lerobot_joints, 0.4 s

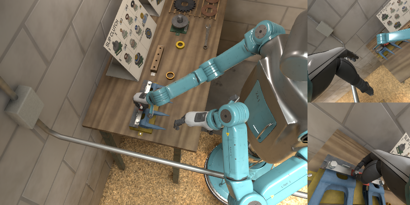R joints 38 10 -29 73 -13 -86 68, 578 -241 934, 3 -2 -100, 70 -71 3, 0, tips 8 37 123, 19 58 125, 6 45 63. L joints 82 25 -50 122 64 -107 55, 408 60 1263, 0 0 -100, -90 43 0, 96, tips 15 12 123, 21 -106 124, 4 -107 125. Torso joints 431. Base. Camera 584 468 2256, -5 -48 -88, -98 18 -5
{"right_j1.pos": 37.7, "right_j2.pos": 9.6, "right_j3.pos": -28.6, "right_j4.pos": 73.3, "right_j5.pos": -12.6, "right_j6.pos": -85.9, "right_j7.pos": 67.8, "right_grip.pos": 0, "right_thumb_x.pos": 8.3, "right_thumb_y.pos": 36.8, "right_thumb_z.pos": 123.0, "right_index_x.pos": 18.8, "right_index_y.pos": 58.2, "right_index_z.pos": 124.7, "right_middle_x.pos": 6.4, "right_middle_y.pos": 44.9, "right_middle_z.pos": 62.8, "left_j1.pos": 81.7, "left_j2.pos": 24.6, "left_j3.pos": -50.3, "left_j4.pos": 122.0, "left_j5.pos": 63.7, "left_j6.pos": -107.4, "left_j7.pos": 54.6, "left_grip.pos": 100, "left_thumb_x.pos": 15.2, "left_thumb_y.pos": 12.3, "left_thumb_z.pos": 123.0, "left_index_x.pos": 21.1, "left_index_y.pos": -105.9, "left_index_z.pos": 124.2, "left_middle_x.pos": 4.5, "left_middle_y.pos": -106.7, "left_middle_z.pos": 124.9, "t1.pos": 430.9, "forward.pos": 0.0, "left.pos": 0.0, "turn_left.pos": 0.0}

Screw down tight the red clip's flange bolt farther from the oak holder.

{"right_j1.pos": 38.6, "right_j2.pos": 8.3, "right_j3.pos": -28.1, "right_j4.pos": 71.4, "right_j5.pos": -14.0, "right_j6.pos": -87.8, "right_j7.pos": 70.2, "right_grip.pos": 0, "right_thumb_x.pos": 28.4, "right_thumb_y.pos": 66.3, "right_thumb_z.pos": 108.4, "right_index_x.pos": 21.6, "right_index_y.pos": 32.4, "right_index_z.pos": 111.8, "right_middle_x.pos": 6.4, "right_middle_y.pos": 44.4, "right_middle_z.pos": 63.0, "left_j1.pos": 81.7, "left_j2.pos": 24.5, "left_j3.pos": -50.4, "left_j4.pos": 122.1, "left_j5.pos": 63.7, "left_j6.pos": -107.5, "left_j7.pos": 54.7, "left_grip.pos": 100, "left_thumb_x.pos": 15.2, "left_thumb_y.pos": 12.0, "left_thumb_z.pos": 123.1, "left_index_x.pos": 21.0, "left_index_y.pos": -106.4, "left_index_z.pos": 124.2, "left_middle_x.pos": 4.3, "left_middle_y.pos": -107.1, "left_middle_z.pos": 125.2, "t1.pos": 430.9, "forward.pos": 0.0, "left.pos": 0.0, "turn_left.pos": 0.0}
